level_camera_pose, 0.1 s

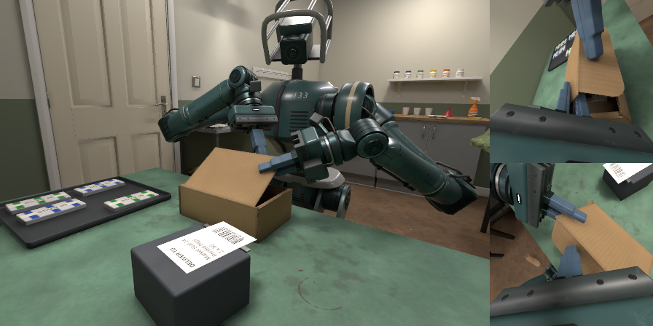R 41 128 611, 22 83 -52, -91 -2 -41, 0. L 46 147 539, -92 36 15, 39 79 47, 8. Base. Camera 1070, 0 24 97, 100 -2 0
R510532403522583448409498459000 L512537385408536515539579547008 B500500500

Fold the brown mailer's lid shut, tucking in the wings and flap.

R509537401522583449409499459000 L512536385407534514537580548000
